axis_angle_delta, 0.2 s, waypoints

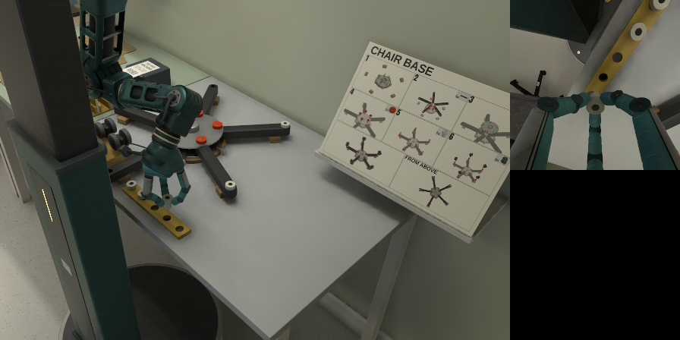R 43 -156 879, 0 0 -100, 100 4 0, 19, tips 0 -17 151, 15 9 151, -17 10 152. Base. Camera -430 -895 1640, 57 55 -61, 71 -70 4

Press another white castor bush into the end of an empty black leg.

position: 1.8 -2.3 0.0; rotation: 0.00 0.00 1.00 9.4; gripper: 0.5; thumb: -0.1 1.6 -0.8; index: -2.2 -1.0 -1.3; middle: 2.4 -1.5 -1.6
base: 0.0 0.0 0.0
